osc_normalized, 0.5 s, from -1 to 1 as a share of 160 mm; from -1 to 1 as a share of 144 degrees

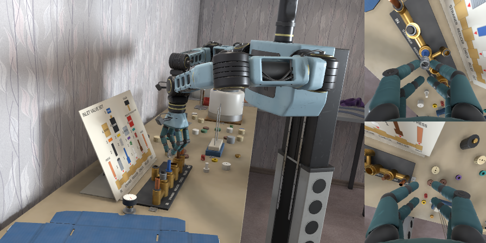R 329 -301 1001, 0 0 -100, -16 -99 0, 23, tips 19 -20 131, 19 20 131, -19 20 131, -19 -20 131. L 401 -37 945, 0 -1 -100, 51 -86 1, 15, tips 18 15 131, 19 -16 131, -19 -9 129, -19 12 129. Base. Camera 721 1080 1348, -28 -93 -25, -96 27 7

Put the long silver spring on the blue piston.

[0.000, 0.000, 0.000, 0.000, 0.000, 0.000, 0.57, 0.000, 0.000, 0.000, 0.000, 0.000, 0.000, 0.000, 0.000, 0.000, 0.000, 0.000, 0.000, 0.003, -0.004, -0.057, 0.004, 0.000, 0.000, 1.00, 0.000, -0.004, 0.003, 0.000, 0.001, 0.001, 0.000, -0.002, 0.002, 0.000, -0.004, 0.003, 0.000, 0.000, 0.000]
